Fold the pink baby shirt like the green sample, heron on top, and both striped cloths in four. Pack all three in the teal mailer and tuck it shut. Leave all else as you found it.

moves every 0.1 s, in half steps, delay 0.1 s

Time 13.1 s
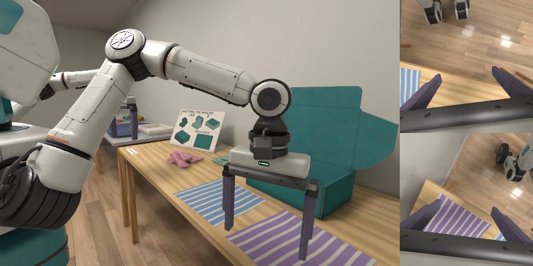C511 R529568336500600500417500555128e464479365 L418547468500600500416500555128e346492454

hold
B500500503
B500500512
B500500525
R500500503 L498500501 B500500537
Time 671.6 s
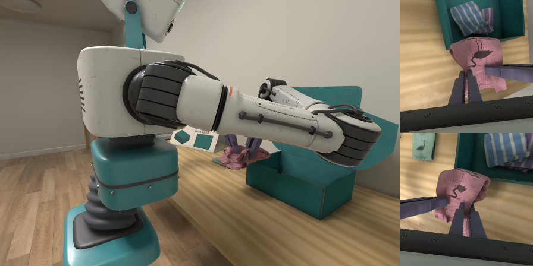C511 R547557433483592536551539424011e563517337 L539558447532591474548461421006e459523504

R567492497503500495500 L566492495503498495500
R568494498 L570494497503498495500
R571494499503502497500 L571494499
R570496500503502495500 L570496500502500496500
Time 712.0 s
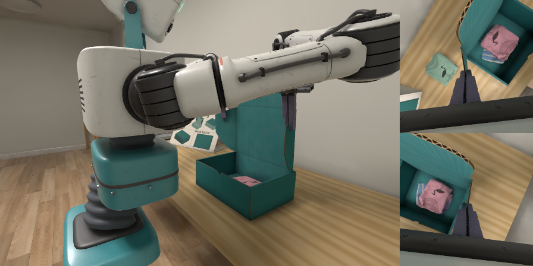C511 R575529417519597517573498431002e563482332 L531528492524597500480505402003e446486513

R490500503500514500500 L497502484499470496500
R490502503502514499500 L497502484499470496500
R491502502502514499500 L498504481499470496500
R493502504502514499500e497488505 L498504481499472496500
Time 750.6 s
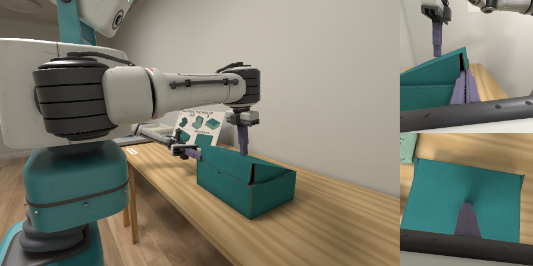C511 R545559445512599508555500416000e522495366 L504566457555500416417490446002e403532493

hold
L500498500503500500500
L500498503503500500509
L496498508502500499509
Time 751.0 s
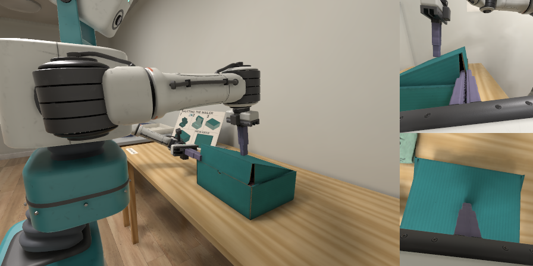C511 R545559445512599508555500416000e522495366 L503566456554501416416490446003e403532493

L491498515
L486498521500500500509
L483498527498500501509
L483500527500500500509
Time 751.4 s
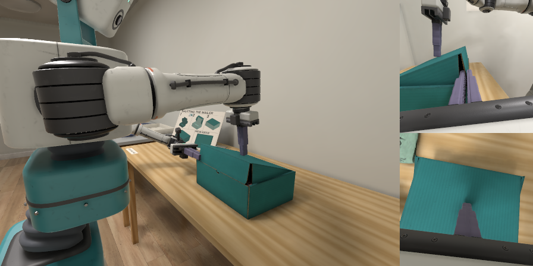C511 R545559445511599508555501416000e522495366 L502566459554501416416490446005e402531493

L482500525499500498509
R502502499499500498500 L481498524499500498524
L482496522
L484496521
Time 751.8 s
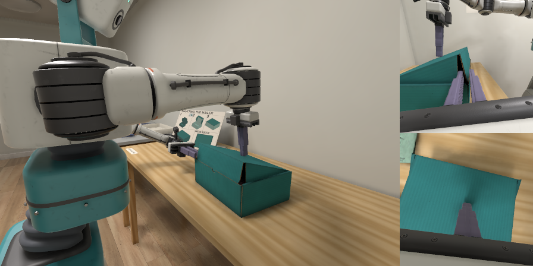C511 R545560445512599508555500416000e522495366 L498565465554500416416490447030e401531494

L484494518
L483494517
L483492517
L483492517
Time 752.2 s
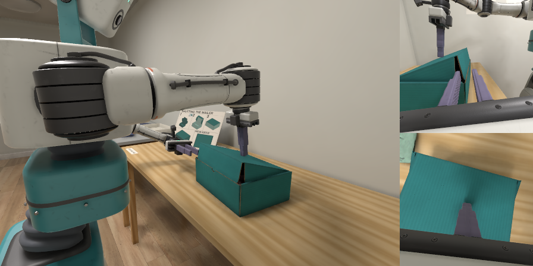C511 R545560445512599508555500416000e522495366 L494564469554501416416490446030e399529494

L486492511
L492494506
L497498503
hold
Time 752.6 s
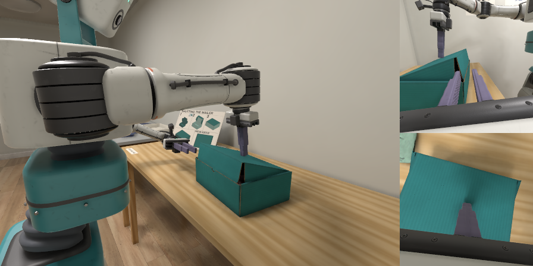C511 R545560445512599508555500416000e522495366 L492563471554501416416490447030e397528495

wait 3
R498504501
R498506501
R497510500
R497514500
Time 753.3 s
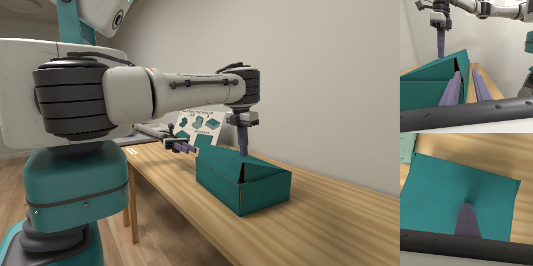C511 R545560445512599508555500416000e522495366 L492563471554500416416490447030e397528495

R497514500
R497512500
R497514500
R497514500500502503500
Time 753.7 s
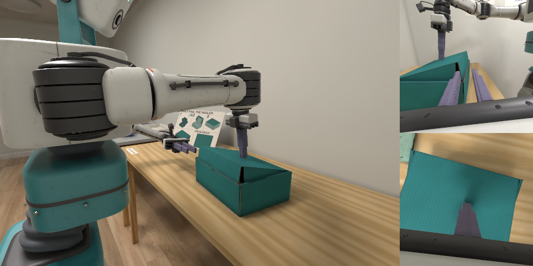C511 R544562445512599507555500416000e523496366 L492563471554500416416490447030e397529495

R497514500
R497514500500500500500
R497514500
R497512500
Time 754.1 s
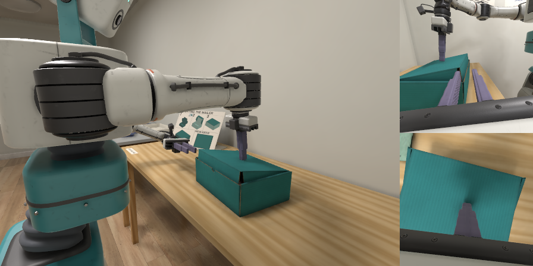C511 R544564444512599507554500416000e523498366 L492563471554500416416490447030e397529495

R497514500
R498514501
R500514500
R500512500
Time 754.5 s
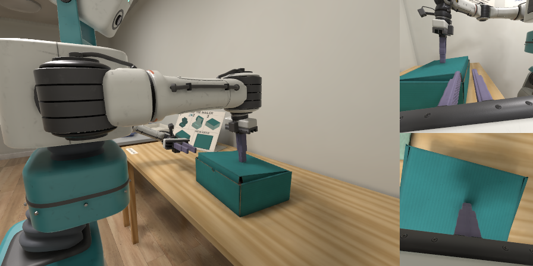C511 R544566444512599507554500416000e523499366 L492563471554500416416490447030e397529495

R500512500
R500512500
R500512500
R500512500
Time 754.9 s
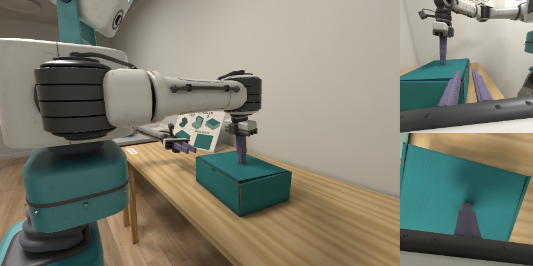C511 R543568444512599507554500416000e523500365 L492563471554500416416490447030e397529495

R500510500
hold
hold
hold
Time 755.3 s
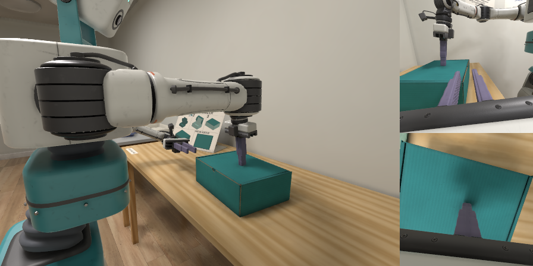C511 R543569444512599507554500416000e523500365 L492563471554500416416490447030e397529495

R499494498500500500510 L497496503503500500505
R497482497502500499526 L491490505504498502516
R496460493 L484480508508498504500e472468510
R493446485503498497539 L478472511509500505524
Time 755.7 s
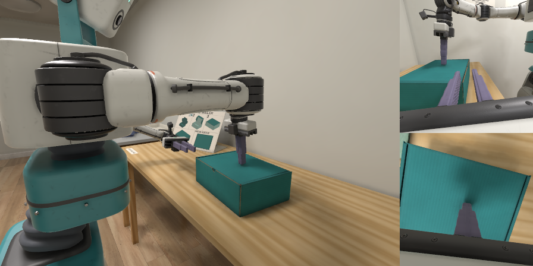C511 R543565443512599508554500416012e524498364 L490560472554504416417491445046e394525496

R491446479503498497500 L476472512511500507500
R488452476503500497517 L476474509511500507508
R486454473502500496500 L479474509509500505500
R485456469503500495511 L479476509509500505506
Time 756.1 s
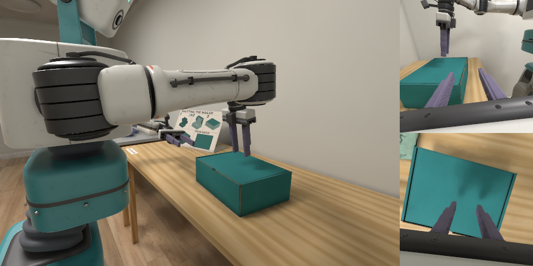C511 R540554438515598511555500416051e528492356 L485554475554513417417491445062e387518497

R484460464503500495500 L479476509508500506500
R481460458503500495509 L479476509508500506506
R479462455503500495500 L479478509509500505500
R476466452503500495500 L482480510509500505500
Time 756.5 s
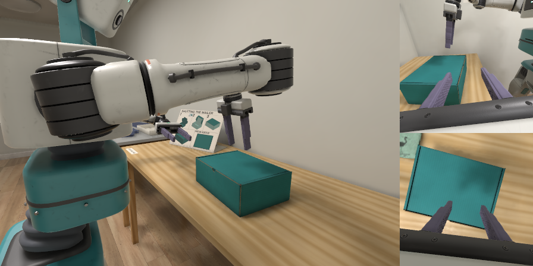C511 R536545429520597514555501416071e532487346 L480549477554522418418492444074e381513497

R475470448503500495500 L484482508507502505500
R473472442503500495500 L482482507507502505500
R472476438503500495500 L482484507507500505500
R472480438505500493509 L484486505507500505506
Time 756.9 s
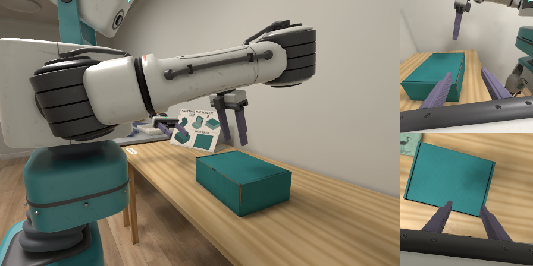C511 R530538417525595518555501416071e535483334 L476545479552528420418492443074e377509497

R478488451503500495500 L490490503
R486494470500502497500 L494494502501500502500
R493498488 L497498503501500502500
hold
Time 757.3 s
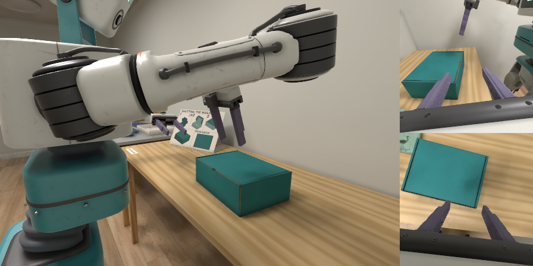C511 R526537409529594519554501416080e535482327 L475544479552531420418491443080e376508497

R500500500
hold
hold
hold
